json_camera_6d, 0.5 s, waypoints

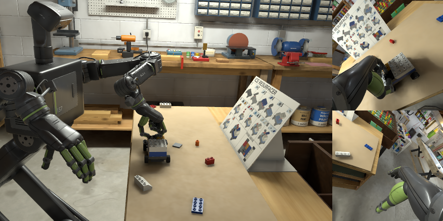R -231 137 708, -5 94 33, 97 12 -21, 96, tips 15 -12 123, 21 106 124, 4 106 125, -13 107 122, -28 104 102. L -53 106 1150, -6 95 31, -100 -3 -9, 8, tips 18 -30 107, 18 -62 107, 6 -45 63, -10 -43 56, -22 -42 51. Base. Camera 563, 5 -94 -33
{"right": {"position": [-0.231, 0.137, 0.708], "rotation": [0.238, -0.313, 0.920, 0.970, 0.122, -0.210], "gripper": 0.096, "thumb": [0.015, -0.012, 0.123], "index": [0.021, 0.106, 0.124], "middle": [0.004, 0.106, 0.125], "ring": [-0.013, 0.107, 0.122], "little": [-0.028, 0.104, 0.102]}, "left": {"position": [-0.053, 0.106, 1.150], "rotation": [0.081, 0.317, -0.945, -0.995, -0.028, -0.094], "gripper": 0.008, "thumb": [0.018, -0.030, 0.107], "index": [0.018, -0.062, 0.107], "middle": [0.006, -0.045, 0.063], "ring": [-0.010, -0.043, 0.056], "little": [-0.022, -0.042, 0.051]}, "base": [0.000, 0.000, 0.000]}

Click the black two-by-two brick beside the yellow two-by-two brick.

{"right": {"position": [-0.229, 0.138, 0.708], "rotation": [0.238, -0.312, 0.920, 0.970, 0.122, -0.209], "gripper": 0.096, "thumb": [0.015, -0.012, 0.123], "index": [0.021, 0.106, 0.124], "middle": [0.004, 0.106, 0.125], "ring": [-0.013, 0.107, 0.122], "little": [-0.028, 0.104, 0.102]}, "left": {"position": [-0.053, 0.103, 1.151], "rotation": [0.082, 0.326, -0.942, -0.995, -0.035, -0.099], "gripper": 0.000, "thumb": [0.018, -0.038, 0.104], "index": [0.020, -0.053, 0.104], "middle": [0.006, -0.045, 0.063], "ring": [-0.010, -0.043, 0.057], "little": [-0.021, -0.042, 0.051]}, "base": [0.000, 0.000, 0.000]}
